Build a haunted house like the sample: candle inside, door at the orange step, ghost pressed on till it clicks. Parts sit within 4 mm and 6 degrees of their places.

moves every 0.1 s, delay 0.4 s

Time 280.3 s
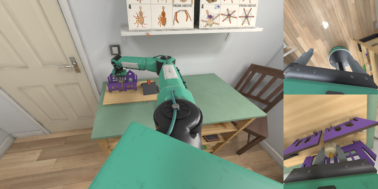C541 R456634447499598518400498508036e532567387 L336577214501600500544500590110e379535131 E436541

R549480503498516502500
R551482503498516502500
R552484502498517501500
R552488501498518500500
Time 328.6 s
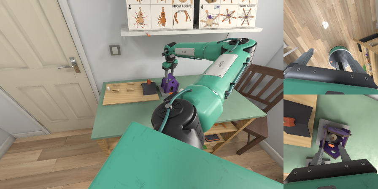C541 R553613436513599502582487555050e591538356 L336577214500600500544500590110e378535132 E436541

R480503502497483495500
R481504503497483495500
R481503504496483495500
R481503504496484495500
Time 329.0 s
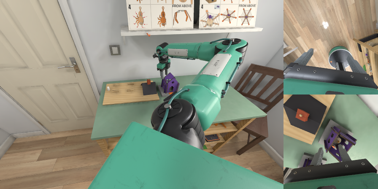C541 R542613436521598504561484578050e586541362 L336577214500600500544500590110e378535132 E436541

R481503504496484495500
R481502503496483494500
R481502503495483494500
R481502503495483494500
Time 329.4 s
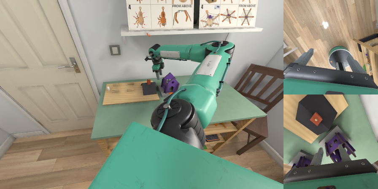C541 R534615438528596504537485592050e579545368 L336577214500600500544500590110e378535132 E436541

R482502503495484495500
R482503502495485495500
R484503502495486495500
R488502501496490496500
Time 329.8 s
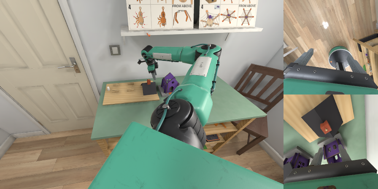C541 R525617440535594505511490599050e571550374 L336577214500600500544500590110e378535132 E436541

R492501500498493497500
R496499500
R499498499500499500500
hold
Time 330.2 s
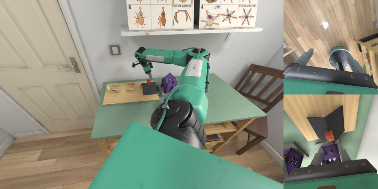C541 R517619441540591506489498599050e565556378 L336577214500600500544500590110e378535131 E436541

hold
R501506499
R501513499
R501519499
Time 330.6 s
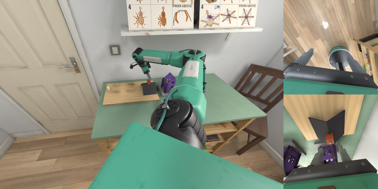C541 R516619442542591507484500599050e564556378 L336577214500600500544500590110e378535131 E436541

R500521499
R500518498
R500511498
R501504499
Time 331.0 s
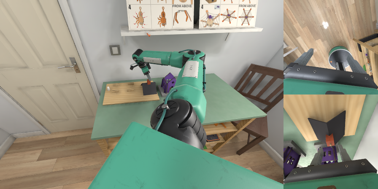C541 R516622442542591507484500599050e563557379 L336577214500600500544500590110e378535132 E436541

hold
hold
R500499498500500500460
hold
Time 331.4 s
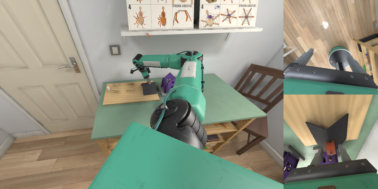C541 R516630442542591507484500599050e562558379 L336577214501600500544500590110e378535131 E436541

R500499499
hold
hold
hold
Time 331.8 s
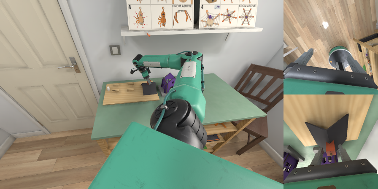C541 R516630442542591507484500599029e562558379 L336577214501600500544500590110e378535132 E436541

R502493498500499501500
R503486498500497502500
R506484496500493504500
R508484494501489506500
R510483494501486508500
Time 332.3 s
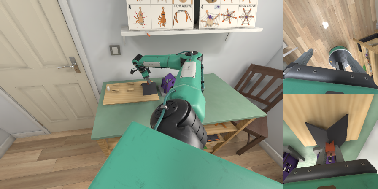C541 R516630442541591507483500599025e562558379 L336577214501600500544500590110e378535131 E436541

R510482493501484509500e526481483
R509479493502483508500
R508477493502483508500
R508474492502483507500
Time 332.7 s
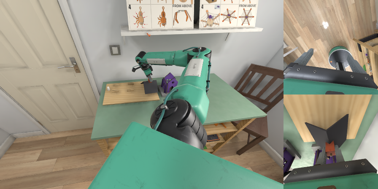C541 R519623440532594514468497595025e571550374 L336577214501600500544500590110e378535131 E436541

R509472493503483506500
R511469493504482505500
R513467494504482504500
R516465495504482502500e521491476
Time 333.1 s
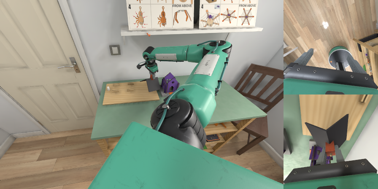C541 R522615438518596522448490585025e580543367 L336577214501600500544500590110e378535132 E436541

R520465497504482500500e519495478
R524466499504482497500e517496479
R528468501503482495500e513494481
R530472502502483494500
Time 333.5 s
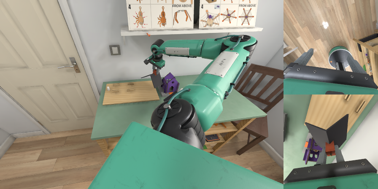C541 R527602436504595530428482566025e590536356 L336577214501600500544500590110e378535132 E436541

R531478503502483494500
R532490505502483493500
R532501505503482493500
R529515505503482494500
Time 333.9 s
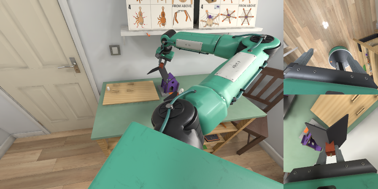C541 R538587436499593536411483543025e598533346 L336577214501600500544500590110e378535132 E436541

R526526505503483494500
R520534504503483495500e507514495
R515535502503484496500e506515497
R510528501502488497500e504510498
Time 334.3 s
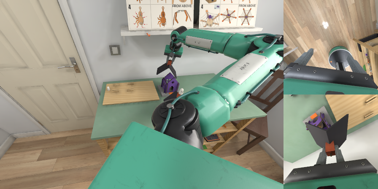C541 R552585438499592539402492517025e602532339 L336577214501600500544500590110e378535132 E436541

R505519499501492498500
R502508498
hold
hold
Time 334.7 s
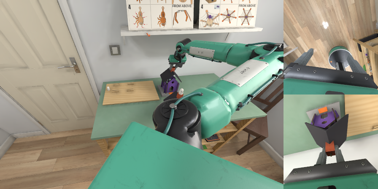C541 R560602440495591541401499490025e606538336 L336577214501600500544500590110e378535132 E436541

hold
R500503500501500500500
R500507501
R500508501
R500507500500500500520
